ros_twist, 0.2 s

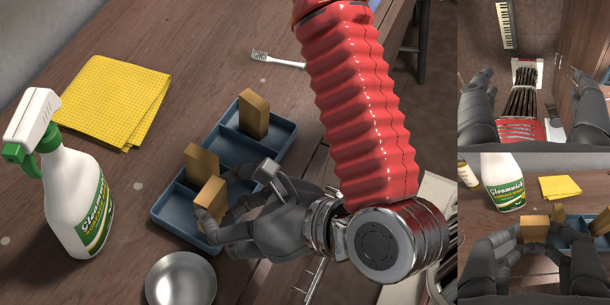R 511 -514 90, -7 -82 -57, -100 7 1, 38, tips 18 -25 146, 18 29 147, -18 5 140, -18 -4 139. L 463 -90 292, 0 0 -100, 0 -100 0, 126, tips 18 74 147, 18 -74 147, -18 -74 147, -18 74 147. Camera 776 -354 675, -49 -27 -83, -46 89 -2

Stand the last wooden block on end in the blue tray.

right_twist: {linear: {x: 0.003, y: 0.003, z: -0.013}, angular: {x: -0.04, y: 0.04, z: -0.01}}
right_gripper: {position: 0.023}
right_thumb: {thumb_x: 0.000, thumb_y: 0.000, thumb_z: 0.000}
right_index: {index_x: 0.000, index_y: 0.000, index_z: 0.000}
right_middle: {middle_x: 0.000, middle_y: 0.000, middle_z: 0.000}
right_ring: {ring_x: 0.000, ring_y: 0.000, ring_z: 0.000}
left_twist: {linear: {x: 0.000, y: 0.000, z: 0.000}, angular: {x: 0.00, y: 0.00, z: 0.00}}
left_gripper: {position: 0.126}
left_thumb: {thumb_x: 0.000, thumb_y: 0.000, thumb_z: 0.000}
left_index: {index_x: 0.000, index_y: 0.000, index_z: 0.000}
left_middle: {middle_x: 0.000, middle_y: 0.000, middle_z: 0.000}
left_ring: {ring_x: 0.000, ring_y: 0.000, ring_z: 0.000}
